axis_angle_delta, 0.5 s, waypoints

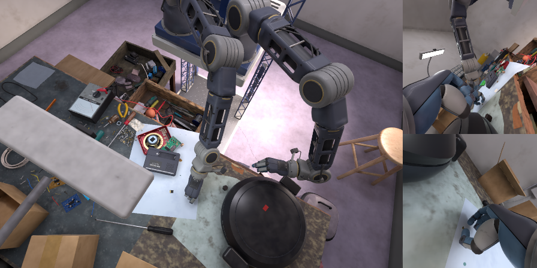R 751 259 787, 8 1 -100, 99 12 9, 5, tips 14 27 91, 15 52 92, 5 36 62, -8 34 56. L 563 414 897, 27 -61 -75, -30 68 -67, 0, tips 18 -37 67, 15 -39 104, 5 -37 62, -9 -34 56. Camera 891 278 1639, -42 -13 -90, -47 87 9

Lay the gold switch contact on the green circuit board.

right position: 0.1 -0.1 -0.8; rotation: -0.19 -0.64 -0.75 0.3; gripper: 0.3; thumb: 0.0 0.2 0.0; index: 0.0 -0.1 0.0; middle: 0.0 0.1 0.0; ring: 0.0 0.0 0.0
left position: 0.0 0.0 0.0; thumb: 0.0 0.0 0.0; index: 0.0 -0.1 0.0; middle: 0.1 0.0 0.0; ring: 0.0 0.1 0.1
